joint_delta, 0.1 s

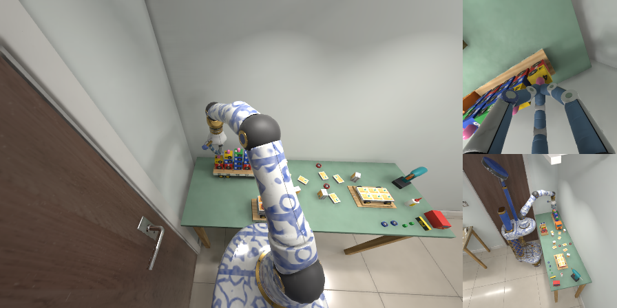R joints -23 44 7 73 -5 63 0, 562 258 190, 1 0 -100, 86 51 0, 0, tips 0 -6 147, 6 4 147, -6 4 147. Torso joints 578. Base. Camera 18 156 800, 66 4 -75, 6 -100 0

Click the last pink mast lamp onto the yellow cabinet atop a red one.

R500499500498500503500501t500507497i492495495m508495495 B500500500
